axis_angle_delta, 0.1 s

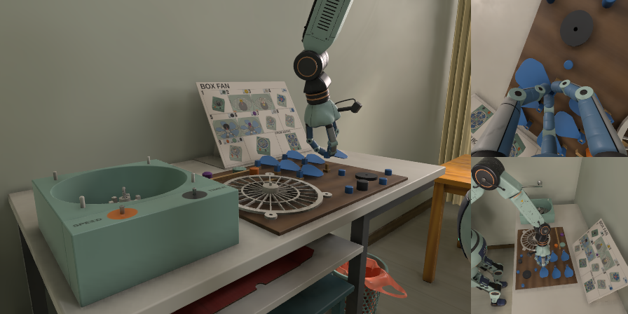R 476 -186 71, -2 -34 -94, 2 94 -34, 6, tips 0 -7 146, 11 5 146, -12 6 147. Base. Camera -43 586 255, 75 -62 -22, -64 -77 -2

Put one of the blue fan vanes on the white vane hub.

position: 0.0 0.0 1.0; gripper: 0.0; thumb: 0.0 0.6 -0.3; index: -1.1 -0.4 -0.5; middle: 1.3 -0.6 -0.7
base: 0.0 0.0 0.0
